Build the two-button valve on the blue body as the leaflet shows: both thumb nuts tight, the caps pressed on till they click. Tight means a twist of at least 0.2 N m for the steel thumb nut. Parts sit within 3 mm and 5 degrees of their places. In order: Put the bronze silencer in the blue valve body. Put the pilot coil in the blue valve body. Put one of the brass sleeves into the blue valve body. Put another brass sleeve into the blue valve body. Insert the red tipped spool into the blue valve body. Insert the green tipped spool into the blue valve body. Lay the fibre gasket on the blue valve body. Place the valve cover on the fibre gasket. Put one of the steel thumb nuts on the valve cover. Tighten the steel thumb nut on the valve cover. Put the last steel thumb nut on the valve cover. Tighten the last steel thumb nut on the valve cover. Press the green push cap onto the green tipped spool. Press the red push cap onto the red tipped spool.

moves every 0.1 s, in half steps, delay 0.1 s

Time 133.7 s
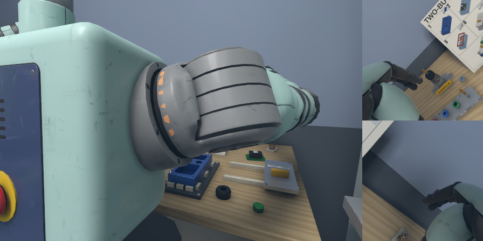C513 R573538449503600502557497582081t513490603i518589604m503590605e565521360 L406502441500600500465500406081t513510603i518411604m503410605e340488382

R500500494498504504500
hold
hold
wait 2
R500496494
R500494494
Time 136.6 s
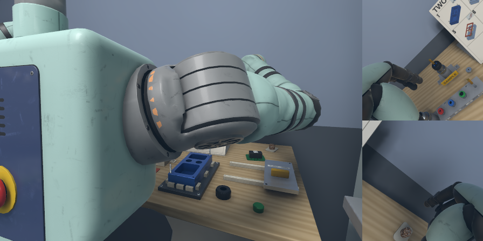C513 R574538448500600500559500580060t513490603i513588604m505537563e566523360 L395502441500600500470500405081t513510603i518411604m503410605e333488379

R560498446498508500500 B503513520
R566498442498508500500 B503514521
R566496442500508500500 B503515522
R566496441500510500500 B503515523
R564496440500510500500 B503515523
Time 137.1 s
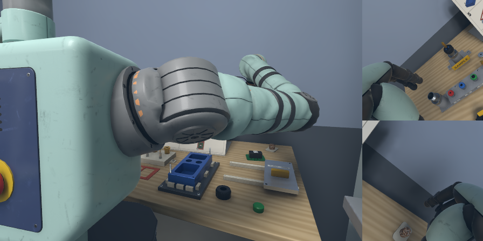C513 R574538448500600500559500581060t513490603i513588604m505537563e565524360 L377502440500600500477500403081t513510603i518411604m503410605e322488374

R564498442500508500500 B503515522
R564498444500508500500 B503515521
R562496448498508500500 B503514520
R556496452498508500500 B503512519
R549498455500508500500 B503511517
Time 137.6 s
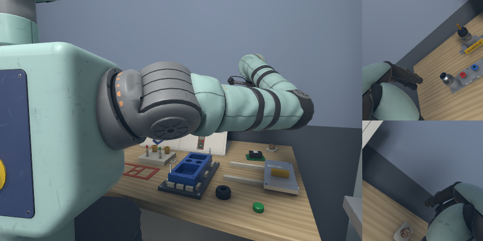C513 R574538448500600500559500581060t513490603i513588604m505537563e563523360 L359502438500600500486500401081t513510603i518411604m503410605e309488367

R547498461500506498500 B502510515
R538498467500506500500 B502509512
R530496472500504500500 B502507510
R521498479 B501505508
R515498487500502500500 B500503505
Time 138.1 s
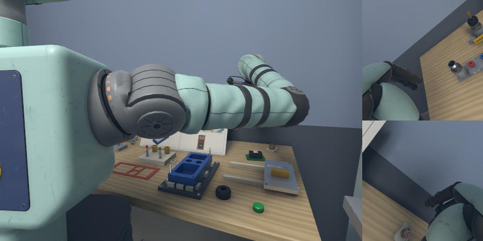C513 R573538448500600500559500581060t513490603i513588604m505537563e560521359 L349502436500600500491500400081t513510603i518411604m503410605e302488362

R509498493
hold
hold
hold
hold
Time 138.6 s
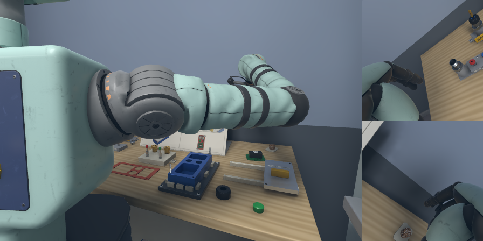C513 R574538448500600500559500581060t513490603i513588604m505537563e559521359 L348502435500600500491500400081t513510603i518411604m503410605e301489361

hold
hold
hold
R516508503500502500500t500502501i500498501
R535518511500504500500t500507501i500492501
R555530518500508500500t500512501i500488501
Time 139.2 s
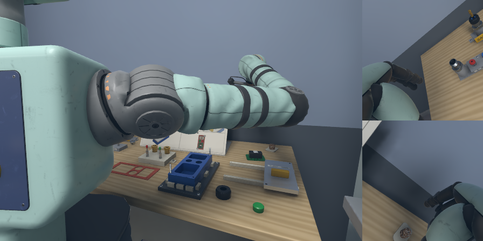C513 R575539448500600500560500580060t513490603i513587604m505537563e559521360 L348502435500600500491500400081t513510603i518411604m503410605e301489361

R571540523500510498500t500512501i500488500
R578546526500510498500i500489500
R576550525502510498500t500505499i500489500
R559556518502508498500t500503498i500496500
R539560511500506498500t500507499i500496500
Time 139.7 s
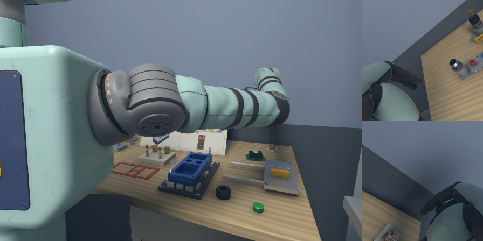C513 R594551455499600500566501575036t513504605i513569606m505537563e554524370 L348502435500600500491500400081t513510603i518411604m503410605e301489361

R520560503500504496500t500505500i500499500
R506554498t500508500i501487498m500500499
R500540498t500501500i500499500
R498528498t500502500i500499500
R498512498t499502500i499505501
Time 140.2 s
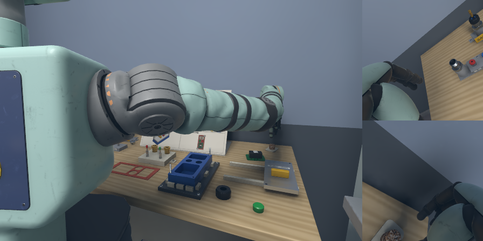C513 R600567457500600499568500573023t513512605i513560605m505537562e550528374 L348502435500600500491500400081t513510603i518411604m503410605e301488361

Rt500502500
Ri500502500
hold
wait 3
R496496498
hold
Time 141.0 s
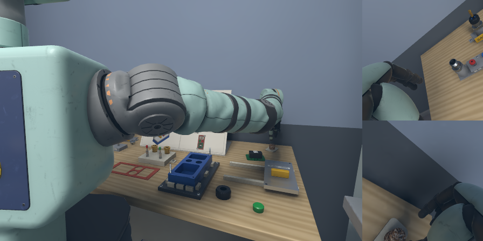C513 R600569457500600500568500573025t513514605i513564605m505537562e550529374 L348502435500600500491500400081t513510603i518411604m503410605e301488361

hold
hold
R498512496t500503500i500497500
R496526494t501509499i501491499m500500499
R496530494t500503500i500497500m500500501
R496528496t500499500i500502500m500500501
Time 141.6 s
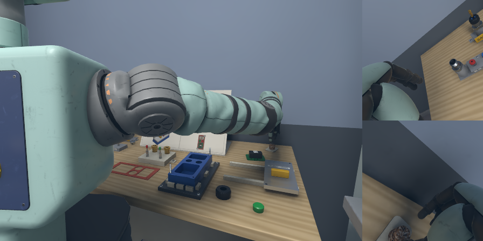C513 R599572457500600500568500573020t513517605i513561605m505537562e550530374 L348502435500600500491500400081t513510603i518411604m503410605e301488361

R496522496t499497500
R498516496
R498506498502500500500
hold
hold
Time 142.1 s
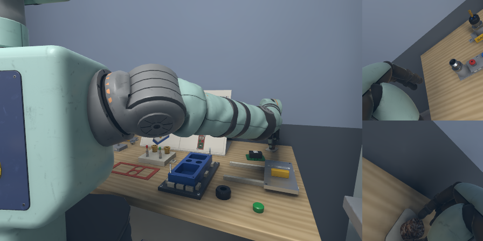C513 R599578457500600500568500573021t513516604i513563605m505537563e549533373 L348502435500600500491500400081t513510603i518411604m503410605e301488361

Rt500503500i500497500
Rt500505500i500495500
Rt500505500
Rt500504500i500495500
Rt500504500i500495500
Rt500504500i500495500
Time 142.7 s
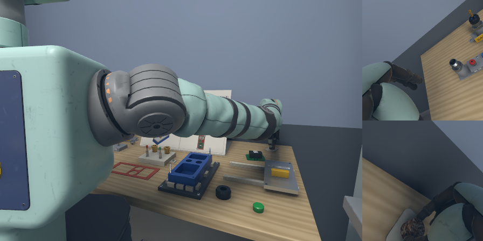C513 R599578457500600500568500573014t513521604i513558605m505537563e549533373 L348502435500600500491500400081t513510603i518411604m503410605e301488361

Rt500499500i500499500
Rt500505498i500494498m500500499
Rt501512497i501488496m500500497
Rt501517495i502485495
R498492498m500500497
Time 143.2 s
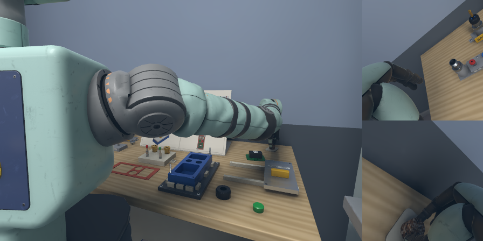C513 R599578457500600500568500573010t513523604i513554605m505537561e549533373 L348502435500600500491500400081t513510603i518411604m503410605e301488361

R498476498500498500500i502485495m500500497
R498458496500496500500
R498434496500494500500i503485495m500500497
R498416498500492500500
R492406493500488500500
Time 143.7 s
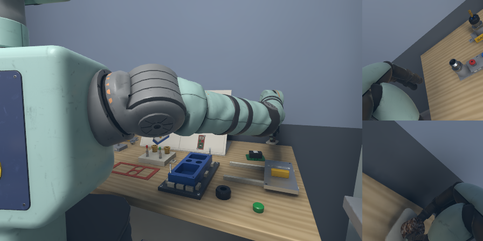C513 R599567457500600500566500575009t513524604i513554605m506537556e551530372 L348502435500600500491500400081t513510603i518411604m503410605e301488361

R481408489500482500500m500500498
R465436480500476502500
R450466470500470502500
R442486468500466500500t502515496m500501498e524506446
R438496466500466500500
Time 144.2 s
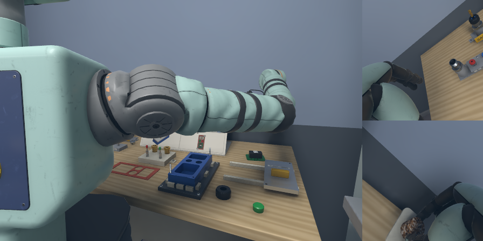C513 R590551452501600500547499588009t512524604i514554605m506537554e556526365 L348502435500600500491500400081t513510603i518411604m503410605e301488361

R438498466500466502500
R438498468500466504500
R442498470498466504500
R448498472498470502500
R460498477500478502500
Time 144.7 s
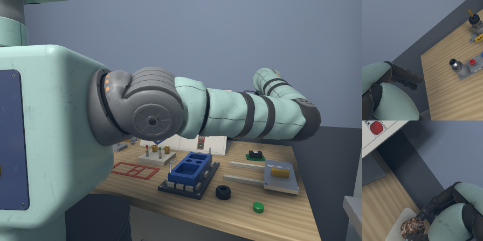C513 R574551444501600500517500598010t512524604i514554605m506538553e561527351 L348502435500600500491500400081t513510603i518411604m503410605e301488361

R473498482500484502500
R487498491
hold
R498498498
Rt503515495i501485495
